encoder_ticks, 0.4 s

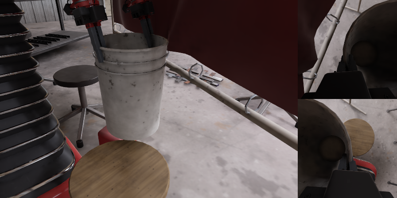R joints -47 8 -16 19 -39 -30 44, 374 254 800, 26 6 -96, 19 -98 -1, 5. L joints 49 -1 28 27 65 -26 -24, 332 480 801, 36 6 -93, 18 -98 0, 7. Torso joints 786. Camera 894 -14 978, -66 57 -48, 65 76 0
1512,2142,1869,2261,1601,1707,2543,5,2606,2035,2366,2354,2791,1757,1771,7,786

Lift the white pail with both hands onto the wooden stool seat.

1563,2123,1898,2299,1632,1686,2480,0,2450,2039,2317,2369,2675,1739,1862,0,786
